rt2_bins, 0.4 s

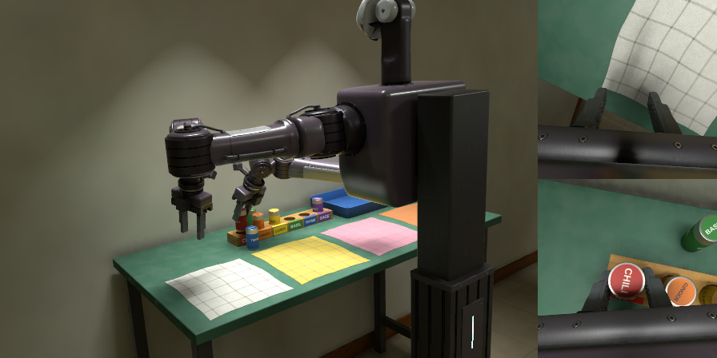R 621 139 915, 47 15 -87, 30 -95 0, 39. L 429 404 973, 17 0 -99, -93 -33 -16, 52. Base. Camera -772 928 1412, 81 -53 -23, -56 -83 -6

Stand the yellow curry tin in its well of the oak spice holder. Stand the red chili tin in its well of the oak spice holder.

0 128 128 125 128 128 128 178 128 128 128 128 128 128 135 128 128 128
